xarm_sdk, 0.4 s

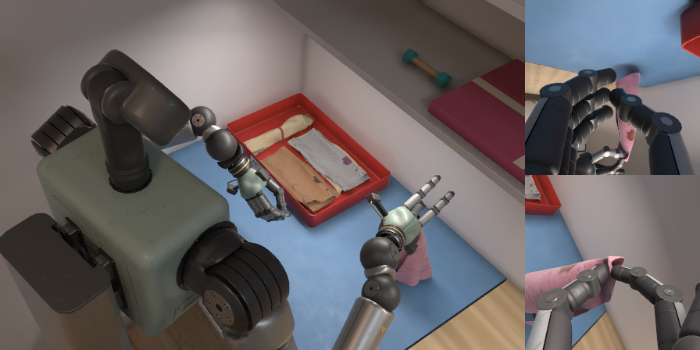R 603 -242 298, 92 22 -33, 39 -46 80, 0, tips 0 -12 145, 23 94 136, 0 6 142, -23 95 135. L 475 40 159, 19 -71 -68, 97 26 0, 0, tips 0 6 145, 23 -6 146, 0 -9 147, -23 -5 146. Base. Camera -284 -606 1349, 50 47 -73, 69 -73 1
right.set_servo_cartesian([603.1, -241.9, 297.8, 112.2, -30.5, 92.0])
right.set_gripper_position(1)
right.move_thumb(0.0, -12.2, 145.4)
right.move_index(23.0, 94.3, 135.8)
right.move_middle(0.0, 5.7, 142.4)
right.move_ring(-23.0, 94.9, 135.1)
left.set_servo_cartesian([475.3, 39.6, 159.0, -179.7, 47.4, 105.1])
left.set_gripper_position(0)
left.move_thumb(0.0, 5.7, 144.8)
left.move_index(23.0, -5.8, 145.9)
left.move_middle(0.0, -8.8, 147.1)
left.move_ring(-23.0, -5.2, 146.0)
base.move(0.0, 0.0, 0.0)

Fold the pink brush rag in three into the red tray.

right.set_servo_cartesian([606.9, -226.8, 321.9, 108.8, -17.1, 104.1])
right.set_gripper_position(0)
right.move_thumb(0.0, -8.5, 144.5)
right.move_index(23.0, 94.4, 135.7)
right.move_middle(0.0, -1.5, 139.0)
right.move_ring(-23.0, 94.8, 135.2)
left.set_servo_cartesian([475.3, 39.5, 159.0, -179.7, 47.3, 105.1])
left.move_thumb(0.0, 2.7, 143.5)
left.move_index(23.0, -5.6, 145.8)
left.move_middle(0.0, -5.7, 146.1)
left.move_ring(-23.0, -5.8, 145.9)
